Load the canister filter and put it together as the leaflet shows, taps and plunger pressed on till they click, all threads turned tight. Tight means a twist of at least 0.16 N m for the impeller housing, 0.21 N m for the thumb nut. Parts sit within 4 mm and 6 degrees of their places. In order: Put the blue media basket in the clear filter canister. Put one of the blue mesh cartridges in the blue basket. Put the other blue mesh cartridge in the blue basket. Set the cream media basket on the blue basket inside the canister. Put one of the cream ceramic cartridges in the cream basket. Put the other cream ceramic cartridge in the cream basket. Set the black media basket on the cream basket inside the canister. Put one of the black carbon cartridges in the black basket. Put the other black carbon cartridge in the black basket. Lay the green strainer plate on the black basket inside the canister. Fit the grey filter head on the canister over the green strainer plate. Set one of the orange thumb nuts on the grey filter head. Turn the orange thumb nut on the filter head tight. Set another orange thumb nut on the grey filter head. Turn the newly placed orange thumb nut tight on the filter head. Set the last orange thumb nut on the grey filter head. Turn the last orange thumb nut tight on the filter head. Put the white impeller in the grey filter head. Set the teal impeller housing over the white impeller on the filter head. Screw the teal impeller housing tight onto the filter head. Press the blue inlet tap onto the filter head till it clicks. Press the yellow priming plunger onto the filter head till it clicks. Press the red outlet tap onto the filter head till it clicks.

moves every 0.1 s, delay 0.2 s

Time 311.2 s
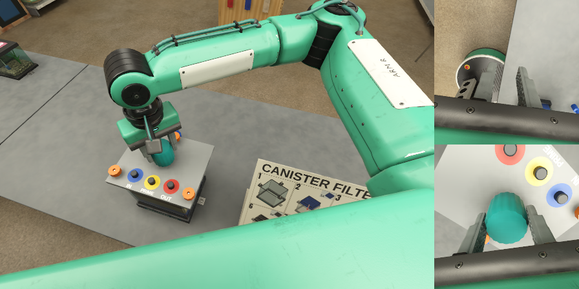C555 R465604320500600500410500457053e553550351 L359581298500600500531500595028e337553212

R501501500501557499500
R502501500501558499500
R502501500500558499500
R502501500500559499500
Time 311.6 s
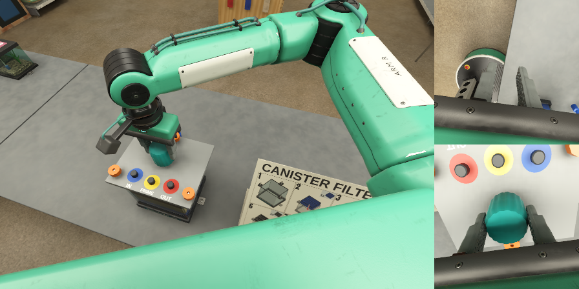C555 R465604320499600500408499539053e552548351 L359580298500600500531500595028e337552212

R502501500500558499500
R502501500500559499500e499497500
R502501500500558499500
R502501500500558499500
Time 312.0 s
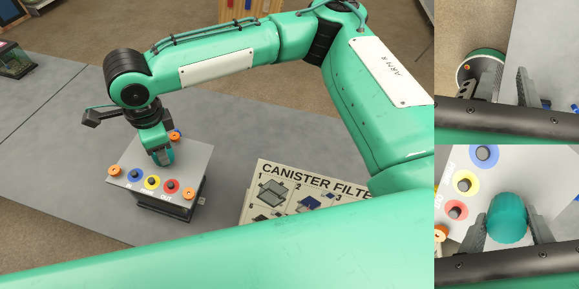C555 R465604320500600500469500595052e552548351 L359580298500600500531500595028e337552212

R502501500501558500500e500498500
R502501499501558500500
R502501499501559499500e499495500
R502501499500558499500
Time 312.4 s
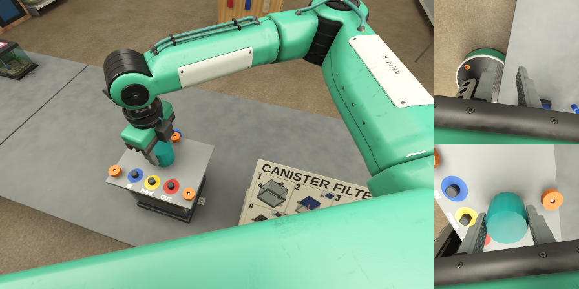C555 R465605320500600500551500586053e553547350 L359581298500600500531500595028e337553212

R502501499500557499500
R502501499501557499500e499496500
R502501499501557499500
R502501499500558499500
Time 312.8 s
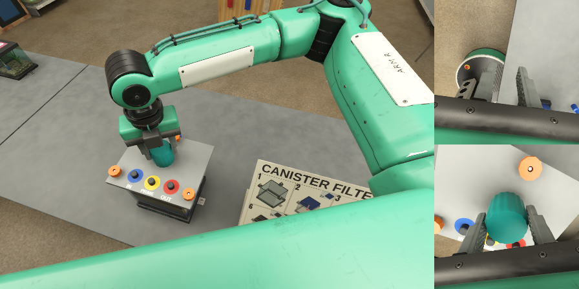C555 R465605320499600500598501518052e553546350 L359581298500600500531500595028e337553212

R502501499500559499500e497495499
R502501499500554499500
R501501499500534499500
R501501499500513499500
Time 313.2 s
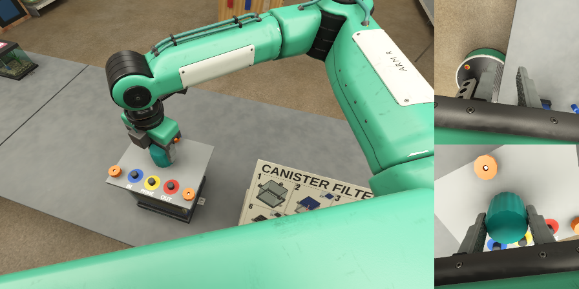C555 R465605320499600500579501438052e553544350 L359581298500600500531500595028e337553212

hold
hold
R501499499500500500500
hold
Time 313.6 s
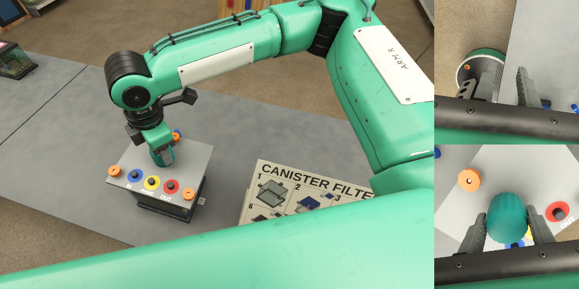C555 R465605320500600501556501417052e552543350 L359581298500600500531500595028e337553212

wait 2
R501500499500499500510
R501501499499494500500
R501500499499476500500
R501499499500457500500
R501498499500447500500
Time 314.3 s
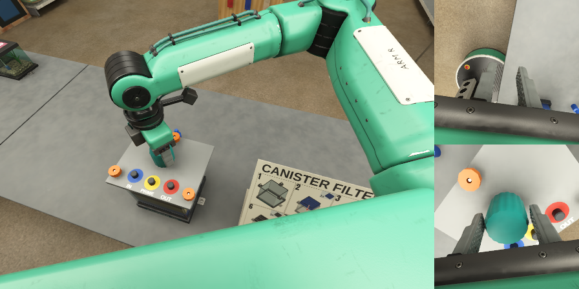C555 R465605320500600500559500419062e552543350 L359581298500600500531500595028e337553212

R501498499499444500500e498504500
R501498499499444500500
R501499499500443501500
R502499499500442501500e500503500
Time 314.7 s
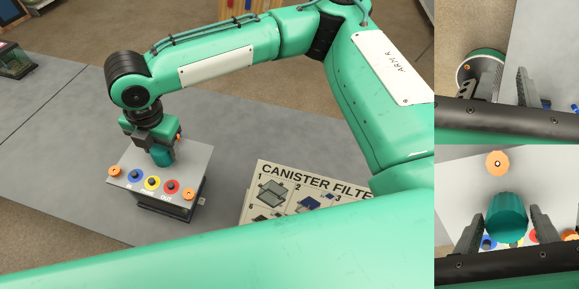C555 R465605320500600500598500478062e552545350 L359581298500600500531500595028e337553212

R502500499500444500500
R501500499500444500500
R501499499500443500500
R501499500500443500500e499501500
